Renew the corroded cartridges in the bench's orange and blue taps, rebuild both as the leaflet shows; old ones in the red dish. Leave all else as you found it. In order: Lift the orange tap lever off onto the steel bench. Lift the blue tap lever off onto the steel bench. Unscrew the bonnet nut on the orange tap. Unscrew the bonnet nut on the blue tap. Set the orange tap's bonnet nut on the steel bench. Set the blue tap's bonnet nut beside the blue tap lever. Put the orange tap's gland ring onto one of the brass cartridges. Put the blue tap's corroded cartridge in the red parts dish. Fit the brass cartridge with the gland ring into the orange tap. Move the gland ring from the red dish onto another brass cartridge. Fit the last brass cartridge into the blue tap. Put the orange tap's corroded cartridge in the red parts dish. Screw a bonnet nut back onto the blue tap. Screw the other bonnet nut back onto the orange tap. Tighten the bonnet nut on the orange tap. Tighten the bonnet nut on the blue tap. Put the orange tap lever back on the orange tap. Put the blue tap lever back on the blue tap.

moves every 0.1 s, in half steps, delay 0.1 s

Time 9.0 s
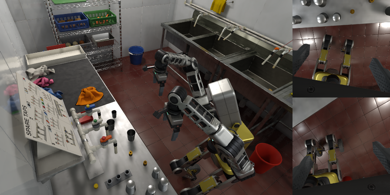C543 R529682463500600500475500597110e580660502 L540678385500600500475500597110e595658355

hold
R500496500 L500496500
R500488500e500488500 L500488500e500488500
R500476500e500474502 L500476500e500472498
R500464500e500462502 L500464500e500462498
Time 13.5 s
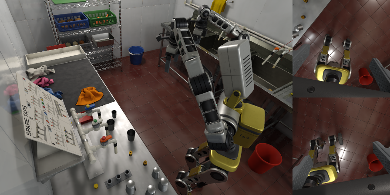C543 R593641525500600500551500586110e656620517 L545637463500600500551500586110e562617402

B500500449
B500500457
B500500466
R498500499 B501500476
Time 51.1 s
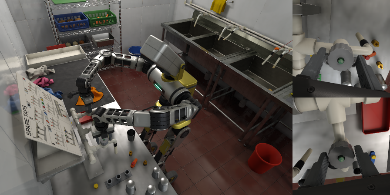C543 R423724453500600500434500575056e442669522 L458724395500600500587500549056e524648376

hold
R500502500500508500500 L498500499500508500500
R500502500500550500500e500494497 L500500500500550500500
R500500500500594500500 L500500500500596500500
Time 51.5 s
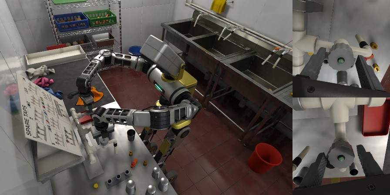C543 R423724453500600500438500579056e442669522 L458724395500600500590500544056e524648375

R501498498500614500500 L500500500500616500500
R500500500500618500500e501492498 L500502500500618500500
R500500500500620500500 L500500500500618500500
R500500500500620500500 L500500500500618500500
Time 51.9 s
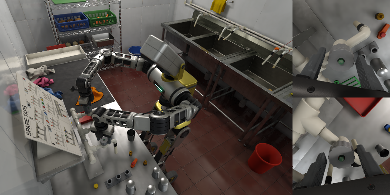C543 R423724453500600500530500595056e442667522 L458724395500600500587500451056e524653372

R500500500500618500500 L500500500500618500500
R500500500500618500500e502488501 L500500500500618500500e502510494
R500500500500618500500 L500500500500618500500
R500500500500618500500 L500500500500618500500
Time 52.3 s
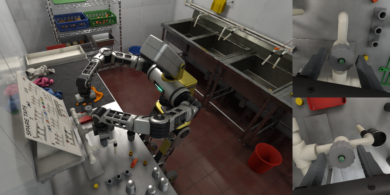C543 R423724453500600500589500546056e442665522 L458724395500600500527500404056e524656371

R500500500500618500500 L498500499500618500500
R500500500500618500500 L500500500500618500500
R500500500500618500500e503486500 L500500500500618500500
R500500500500618500500 L500500500500620500500
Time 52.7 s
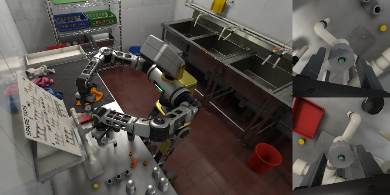C543 R423724453500600500586500449056e443663522 L458724395500600499433500426056e524660369

R500500500500618500500 L500500500500618500500e500508497
R500500500500618500500 L500502500500618500500
R500498500500618500500 L500500500501618498500
R500500500500618500500 L500500500501618498500
